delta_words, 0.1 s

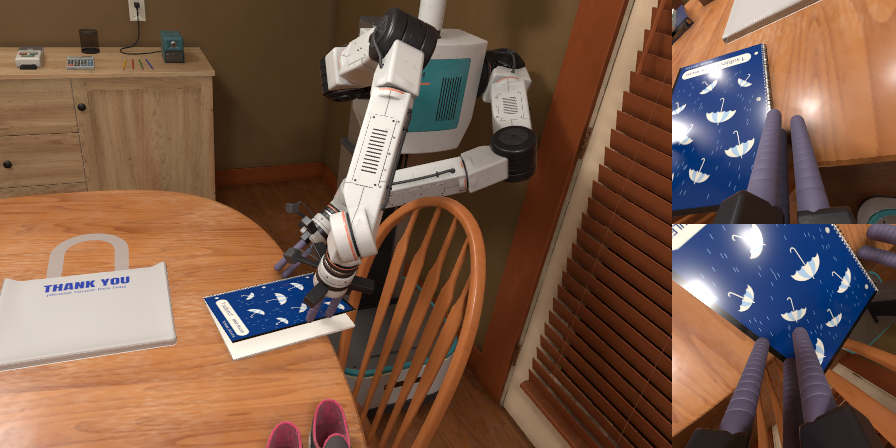R 22 717 898, -20 93 30, -43 -36 83, 35. L -66 753 1085, -66 58 -47, -45 20 87, 15. Camera 1534, 4 50 87, 100 -8 0

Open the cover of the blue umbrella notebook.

R left 8 up 41 away 14 tipaway 1 close 1 L right 3 near 5 ccw 1 open 1
